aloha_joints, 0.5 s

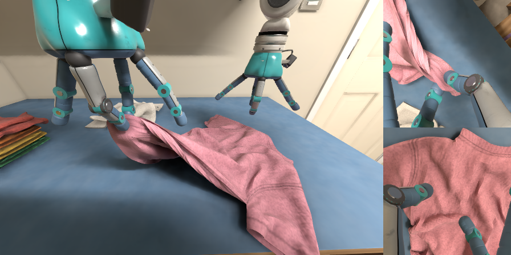R joints 95 42 -96 87 102 -71 -101, 501 -145 119, 0 0 -100, -95 32 0, 45, tips 0 -29 123, 95 0 110, 0 29 123, -96 0 108. L joints 98 47 -84 128 -83 77 -76, 314 104 169, 0 0 -100, -100 -7 0, 0, tips 0 4 124, 77 0 122, 0 -9 127, -83 0 119. Torso joints 436. Base. Head 3 32. Camera 167 5 251, 85 4 -52, 5 -100 0
[1.707, 0.813, -1.466, 2.229, -1.446, 1.340, -1.331, 0.00, 0.000, 0.004, 0.124, 0.077, 0.000, 0.122, 0.000, -0.009, 0.127, -0.083, 0.000, 0.119, 1.664, 0.741, -1.671, 1.527, 1.783, -1.236, -1.759, 0.36, 0.000, -0.029, 0.123, 0.095, 0.000, 0.110, 0.000, 0.029, 0.123, -0.096, 0.000, 0.108, 0.436, 0.000, 0.000, 0.000, 0.050, 0.551]

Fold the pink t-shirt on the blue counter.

[1.715, 0.820, -1.456, 2.235, -1.430, 1.347, -1.330, 0.00, 0.000, -0.024, 0.101, 0.077, 0.000, 0.122, 0.000, 0.033, 0.086, -0.084, 0.000, 0.117, 1.670, 0.688, -1.686, 1.421, 1.811, -1.237, -1.793, 0.36, 0.000, -0.030, 0.124, 0.097, 0.000, 0.108, 0.000, 0.030, 0.123, -0.097, 0.000, 0.108, 0.437, 0.000, 0.000, 0.000, 0.048, 0.551]
